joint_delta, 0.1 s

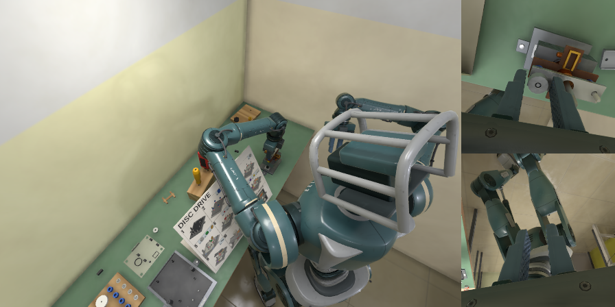R joints 101 62 -97 112 -55 100 -106, 322 -235 195, -47 18 -87, -36 -93 0, 20. L joints 105 15 -108 96 -76 75 -61, 431 10 131, 0 0 -100, 67 -74 0, 28. Torso joints 363. Base. Camera -100 368 958, 57 -18 -80, -31 -95 -1

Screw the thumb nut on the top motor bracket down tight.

R499500499500499499499500 L517494477500518481770500 B500500500
